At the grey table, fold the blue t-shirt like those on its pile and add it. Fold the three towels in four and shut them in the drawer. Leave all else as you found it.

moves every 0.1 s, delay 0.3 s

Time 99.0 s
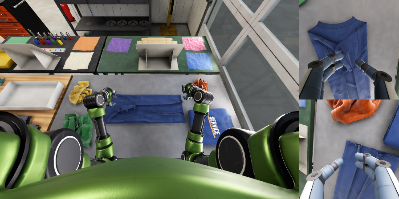C562 R565668355500594535535533412028t500477645i512522646m488522647e554653243 L434668341500598521526480595028t500523645i512478647m488478647e448652236 E500562

hold
hold
hold
R500498499500500500500
hold
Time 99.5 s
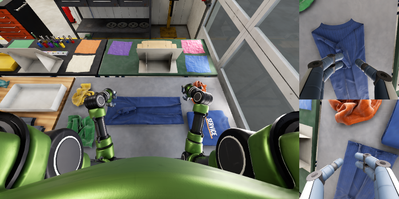C562 R565671356500594535535532412028t500477645i512522646m488522647e554654242 L434670341500598521526480595028t500523645i512478647m488478647e448653235 E500562

hold
B499496500
B498486500
B495471500
B493458499
B491448499
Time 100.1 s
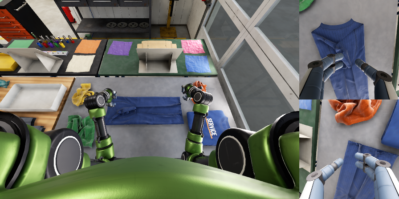C562 R566670355500594534535532412028t500477645i512522646m488522647e556654241 L435670340500598521526480595028t500523645i512478647m488478647e450653235 E500562

L505497498 B490443499
B490444499
B491450499
B493460499
B495474500
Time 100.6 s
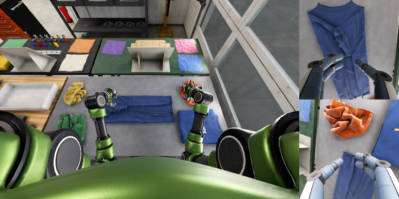C562 R565670355500594534535532412028t500477645i512522646m488522647e556654241 L434670340499598521526480595028t500523645i512478647m488478647e450653235 E500562

B498489500
hold
hold
hold
hold
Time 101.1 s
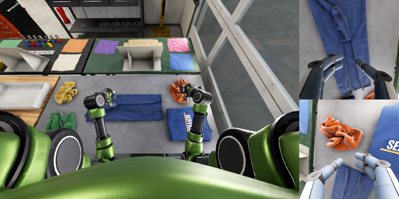C562 R564670356499594535535533412028t500477645i512522646m488522647e552654242 L433670341499598521526480595028t500523645i512478647m488478647e446653236 E500562

hold
hold
hold
hold
hold
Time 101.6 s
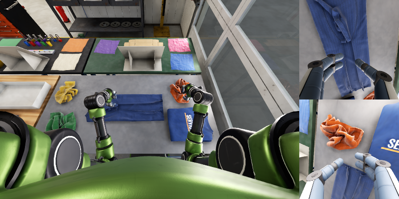C562 R565670355500594534535532412028t500477645i512522646m488522647e554654242 L434670341500598521526480595028t500523645i512478647m488478647e448653235 E500562

R495501496500497499500t500494500i500506500m500506500 L507502502500503500500t500506500i500494500m500494500
R492504492499494499500 L517504506499507501500
R486508486498489499500 L531508512498512502500
R481511483497485498500 L540511517498516503500
R478513480497483498500 L545513520497519503500
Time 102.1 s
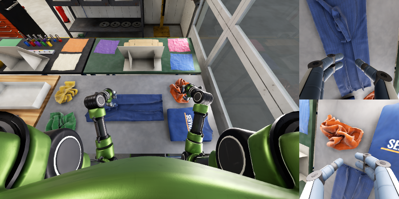C562 R565670355500594534536532413032t500475646i512524647m488524647e554654241 L435671341500598520527480594032t500525645i512476647m488476647e448653236 E500562

R476514480496482497500 L547514521497520502500
R476514479496482497500 L548514521497520502500
R476514479496481497500 L548514520497520502500
R476514479497481498500 L548513520498520502500
R477514480497482498500 L548513521498519502500
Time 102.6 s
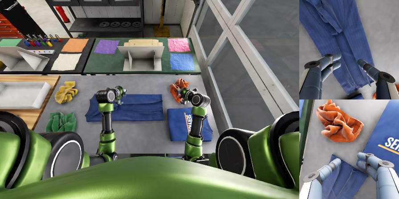C562 R556676348496595530556527421040t500471645i512528647m488528647e553653236 L452676349500599516550486585039t500529645i512472647m488472647e445654245 E500562

R476514480496482498500 L548513521498519502500
R476514480496482498500 L548514521497520502500
R476514481496482498500 L548514520497520502500
R476515481496482497500 L548515520497520502500
R476518481495482497500 L547517519497519502500
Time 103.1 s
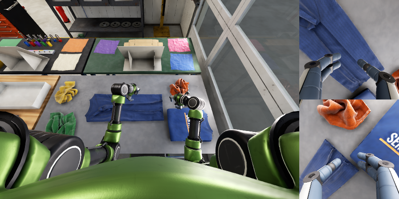C562 R546682339493597523576520438040t500471645i512528647m488528647e553653232 L473682358500599512573491568040t500529645i512472647m488472647e447653260 E500562

R477521482495482496500 L547520519497518501500
R477523484495483496500 L545523518497518501500
R477524485494483496500 L545524517497518500500
R476525486494484496500 L544525516497518500500
R476526486494484496500 L544525516497517500500
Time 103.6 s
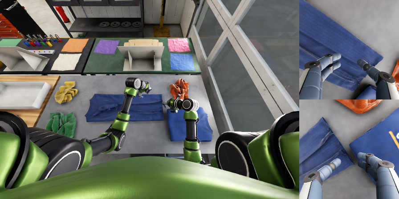C562 R536690331493599515590513459040t500471645i512528647m488528647e555653231 L493690367500600507589497545040t500529645i512472647m488472647e453650275 E500562

R476526486494484496500 L544526516498517500500
R477525486494484496500 L543525515498517500500
R481522487495486496500 L537521513498515500500
R485517490496489497500 L528516509498512500500
R491510494 L516509505
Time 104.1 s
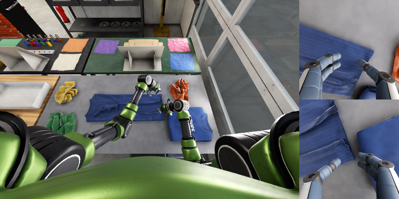C562 R526701325497600505598504481040t500471645i512528647m488528647e557653235 L512701374500600502598500521040t500529645i512472647m488472647e463642291 E500562

R495504497499497500500
L502500499
hold
hold
hold
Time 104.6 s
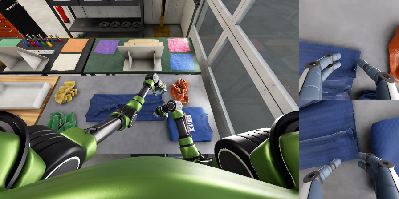C562 R521707322500600500600500493040t500471645i512528647m488528647e558653236 L521706377500600500600500508040t500529645i512472647m488472647e468636298 E500562

R498506499500499500500 L499506499500501500500
R497512499500498500500 L498512499500502500500
R496517498500497499500 L497517499500503500500
R496517499500497499500 L496517498500503499500
R497512499 L497512498
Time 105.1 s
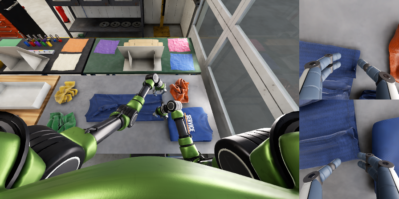C562 R521708322500600500600500494040t500471645i512528647m488528647e558653237 L521708377500600500600500507040t500529645i512472647m488472647e468635299 E500562

R498506499500499500500
hold
hold
hold
R499500499
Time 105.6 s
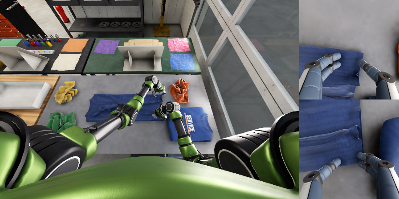C562 R520713322500600500600500497040t500471645i512528647m488528647e558653238 L520713377501600500600499504040t500529645i512472647m488472647e468634300 E500562

R499502499 L500501499
R499503499 L500503499
R500503499 L500503499
R500503499 L499503499
R500504499 L499503499
R500504499 L499503499
R500504499
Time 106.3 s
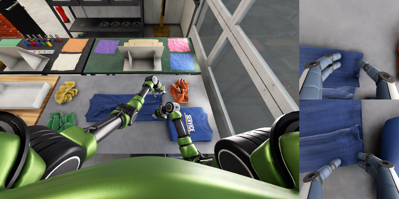C562 R520714322500600500600500497040t500471645i512528647m488528647e558654238 L520714377501600500600499504039t500529645i512472647m488472647e468634301 E500562

hold
Lm500499500
hold
Lt500501500
hold
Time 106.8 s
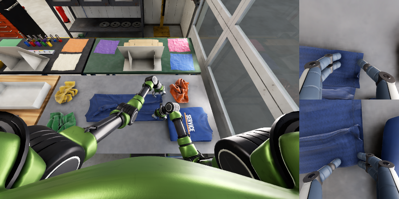C562 R520715322501600500600499497040t500471645i512528646m488528646e558654238 L520715378501600500600499504040t500529645i512472646m488472646e469634302 E500562

hold
R499503499t500505500i500496500m500495500 Lt500496500i500504500m500504500
R498503499 L497502499
R496503499 L496503499t500496500i500504500m500504500
R496502499t500505500i500496500m500496500 L495503498t500496500i500504500m500504500
R496502499i500496500m500496500 L495502498t500496500i500504500m500504500
R496502499t500504500m500496500 L495503498t500496500i500504500m500504500
R496502499t500504500i500496500m500496500 L495503498t500496501i500504501m500504501
R495502499t500504501i500496501m500496501 L495503498t500496501i500504501m500504501
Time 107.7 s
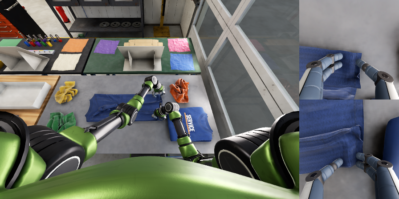C562 R519715323501600500600499497029t500477645i512524646m488522646e558654239 L519715378501600500600499504030t500524645i512477646m488477646e468634301 E500562

R495503499t500504501 L494503498t500495500
R495503499t500504500i500496500m500496500 L494503498t500494500i500505500m500505500
R496503499t500505500i500495500m500495500 L494503498t500494500i500505500m500505500
R496502499t500505500i500495500m500495500 L495503499t500495500i500504500m500505500
R495502499t500505500m500495500 L495503498t500494499i500504500m500504500
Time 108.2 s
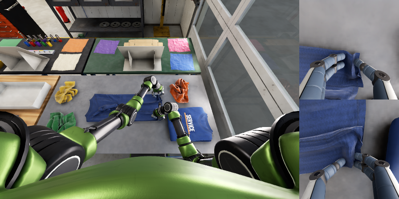C562 R517715323501600500600499497018t500483646i512519647m488517647e558654239 L517715378501600500600499504018t500519646i512483646m488483646e467635301 E500562

R495503499t500505500i500495500m500495500 L495503498t500494499i500504500m500505500
R496503499t500505500i500495500m500495500 L495503498t500495500i500504500
R498502499t500505500i500495500m500495500 Lt500495500i500504500m500504500
Rt500505500i500495500m500495500 Lt500501500i500504500m500505500
Rt500501500i500494500m500494500 L498504498i500505500m500505500
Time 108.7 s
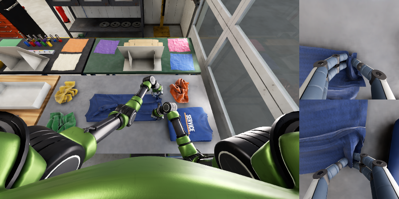C562 R515715323501600500600499497007t500489646i512515647m488512647e558654240 L516715378501600500600499504006t500512646i512489646m488489647e466636300 E500562

Ri500498499m500493499 Li500505500m500506500
Rt500504499i500497499m500497499 Li500505500m500506500
Rt500513494i500490496m500491495 Li500506500m500506500
Rt500522489i500483493m500484492 Li500506500m500501499
Rt500527484i500478490m500479489 L500504498i500507500
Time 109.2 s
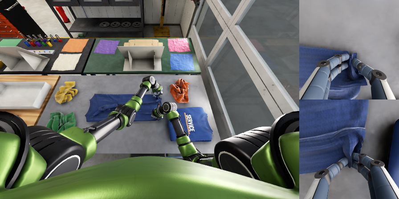C562 R515714323501600500600499497005t500490646i512514647m488510648e558654240 L516714378501600500600499504004t500515646i512493647m488493648e466636300 E500562

R500502499 Lt500490496i500508496m500509496
Lt500481491i500514492m500517493
Lt500474486i500519488m500522489
hold
hold
hold
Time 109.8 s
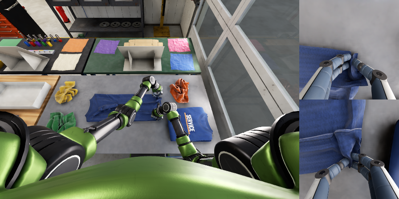C562 R515715323500600500600500497001t500492645i512512646m488509647e558654240 L516715378501600500600499504001t500514645i512496647m488496647e466636300 E500562

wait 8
R498497499501501502500 L497498498501500501500
R495491498502501503500 L494493498501499501500
R491482498503503506500 L490484498502498500500i500518490
R488475498504504507500 L487476498503496500500
R487471497505505508500 L485471498504496500500
R486470497505504509500 L485469498504496500500
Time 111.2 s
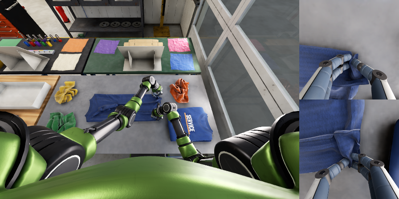C562 R514712322497600502600503496001t500493645i512511646m488509647e558653238 L514713377500600501600500505000t500512644i512498646m488497646e465637297 E500562

R486470498505504509500 L485469499504496500500
R486470498505504509500 L485470499504496500500
R485471498505505508500 L484471499504496499500
R484471498504505508500 L483472499504496498500
R483472498503504507500 L481472499503496497500
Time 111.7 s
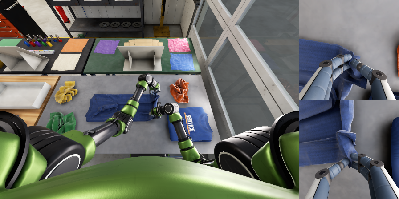C562 R508700322485598509598516490000t500493645i512511646m488509647e560653233 L508700377500600507599499511000t500511644i512498646m488497646e461643290 E500562

R481473498503504506500 L479473499503496495500
R480474499502504505500 L478474499502497493500
R479475499502504505500 L477475499502497492500
R479475499502504505500 L477474499502497492500
R479475498502503505500 L477475499502496492500
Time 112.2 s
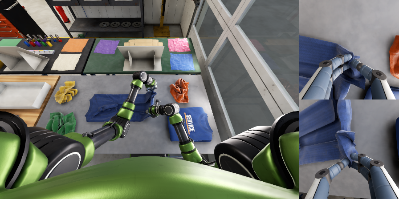C562 R500688321477596515595526484000t500493645i512511646m488509647e562652231 L500689377505599512598493516000t500511644i512498645m488497646e456646285 E500562

R479474498502503504500 L478474499502496493500
R479475498502503504500 L478475499502497493500
R482479498501503504500 L481479499502497494500
R486484499501503504500 L485484499501498495500
R492490499 L491490499501499497500
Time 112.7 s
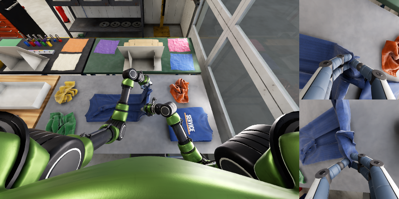C562 R492677321472594519593532481000t500493645i512511646m488509647e563653234 L491678377516598516596481521000t500511644i512498645m488497646e451647282 E500562

hold
L499498499
hold
hold
hold
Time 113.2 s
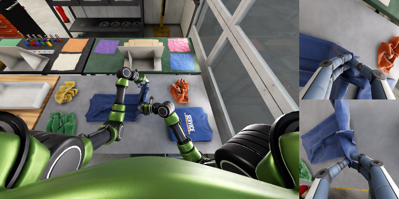C562 R488673321469593520591535478000t500493645i512511646m488509647e563653235 L487674377520596517595476522000t500511644i512498645m488497646e449648281 E500562

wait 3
B500503500
B500510500
B500520500
R497499499500500499500 B500531500
B500541500
B500549499
B500555499
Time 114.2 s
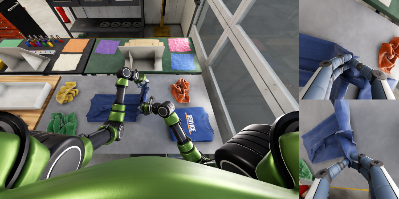C562 R487673321468593520591536478000t500493645i512511646m488509647e559653235 L486674377519597517595477522000t500511644i512498645m488497646e445648281 E500562

B500560500
B500564500
B500566500
B500566499
B500564500
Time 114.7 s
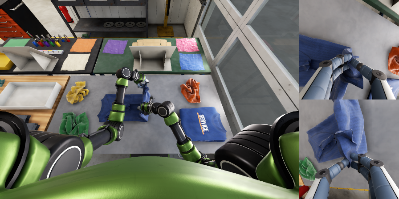C562 R488673321469593520591535478000t500493645i512511646m488509647e559653235 L487674377520597517595477522000t500511644i512498645m488497646e445648281 E500562

B500561500
B500557500
B500551499
B500543500
B500535500
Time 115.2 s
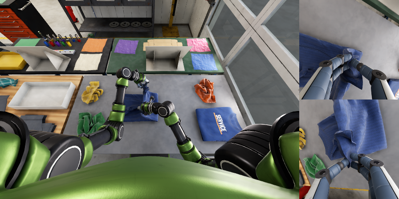C562 R488673321470593520591535478000t500493645i512511646m488509647e561653235 L488674377520596517595476522000t500511644i512498645m488497646e447648281 E500562

B500525500
B500515500
hold
hold
hold
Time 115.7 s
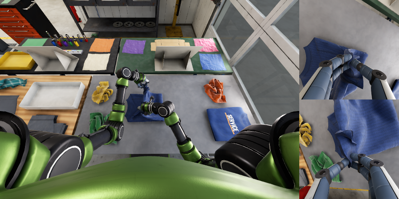C562 R489673321470593520591534478000t500493645i512511646m488509647e564653235 L488674377520596517595476522000t500511644i512498645m488497646e450648281 E500562

hold
hold
hold
hold
hold
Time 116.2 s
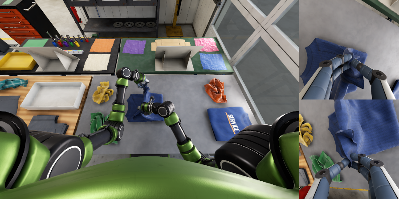C562 R488673321469593520591535478000t500493645i512511646m488509647e562653235 L487674377520597517595477522000t500511644i512498645m488497646e448648281 E500562

hold
hold
hold
hold
hold
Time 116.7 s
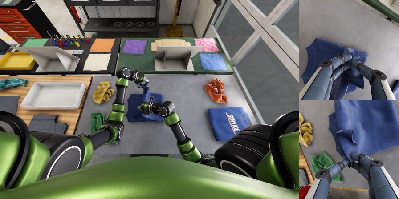C562 R488673321469593520591535478000t500493645i512511646m488509647e563653235 L487674377520596517595477522000t500511644i512498645m488497646e449648281 E500562

hold
R497504499500499499500 L497504499
R493509499499499497500 L493509499499501499500
R487517499498498495500 L487516499497502498500
R482522499498497493500 L483522499496503497500
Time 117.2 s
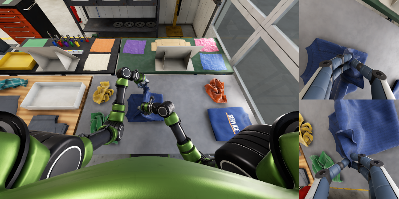C562 R488673321470593520591535479000t500493645i512511646m488509647e563653235 L487674377520596517595477522000t500511644i512498645m488497646e449648281 E500562

R479527499497496492500 L480525500496503497500
R479527499497496491500 L479526500497503497500
R480528498497496492500 L480527500497504497500
R480528498497496492500 L480527499497504496500
R480528499496496492500 L481528499497504496500
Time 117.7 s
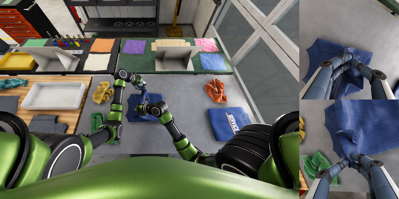C562 R481683321478596516595524482000t500493645i512511646m488509647e560654242 L480683377524596512595474520000t500511644i512498645m488497646e447648282 E500562

R480528499495496492500 L481528499498504495500
R480528499495496492500 L481529499498504495500
R481529499495496492500 L481529499498504495500
R482529499495496493500 L482529499498505495500
R484529499494496493500 L483529499498505496500
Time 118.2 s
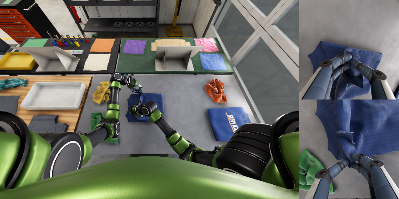C562 R473695321489599509598512486000t500493645i512511646m488509647e554654250 L472695377531595506594469515000t500511644i512498645m488497646e443647284 E500562

R488525499495496494500 L487526499498504497500
R491519499496497496500 L491520500498503498500
R495511499 L495512499499502499500
R498505499
hold
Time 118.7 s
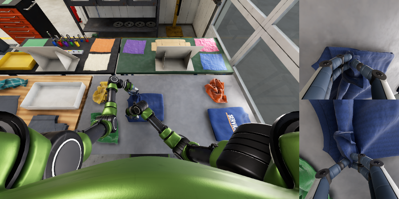C562 R467707320499600501600501492000t500493645i512511646m488509647e546653257 L466707377537593501592463510000t500511644i512498645m488497646e440644290 E500562

hold
hold
hold
hold
hold
hold
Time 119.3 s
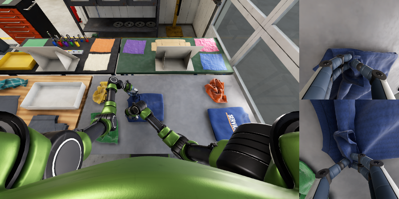C562 R466708321500600500600500492000t500493645i512511646m488509647e545653258 L465709377537593500592463510000t500511644i512498645m488497646e439643291 E500562

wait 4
L501499499500500499500
Rt500524486
R499499499t500517490i500487494m500486493 L499499499t500484492i500510494m500512493
R497499499t500499497i500500498m500501498 L497498499t500499498i500494499m500495499
R495498499t500484500i500512500m500513500 L496498499t500512501i500480501m500481501
R495498499t500480501i500515501m500516500 L495498499t500516502i500478501m500479501
R495498499t500480502i500515502m500516501 L495498500t500517503i500480502m500480501
R496498499t500491501i500508501m500508500 L495498500t500508501i500490501m500490500
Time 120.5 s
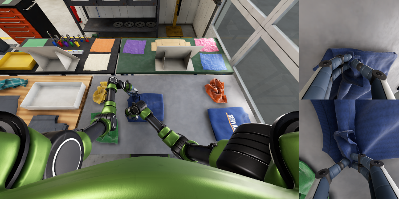C562 R465708321500600500600500492002t500492644i512511645m488510646e545653259 L465708377538593500592462510000t500511643i512495645m488495646e439643291 E500562

R495498499t500498500i500502500 L496497499t500502500i500497500m500496500
R495498499t500501500 L495497499t500499500
R495498499 L495497499
R495498499 L495498499
R495498500 L496498499
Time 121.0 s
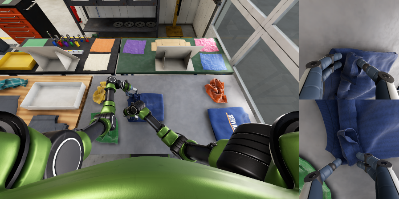C562 R463708320500600500600500492035t500473645i512525647m488525646e543653259 L462708377538593500592462510035t500527645i512475647m488475647e438643291 E500562

R495498500 L496498499
L497498499
hold
hold
hold
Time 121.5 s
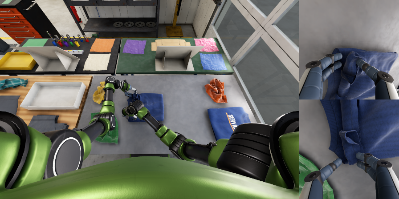C562 R461707321500600500600500492035t500474645i512525647m488525646e542652261 L460707377538593500592462510034t500526646i512475646m488475647e438643292 E500562

hold
hold
R501499499
L501498499
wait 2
R501499499
hold
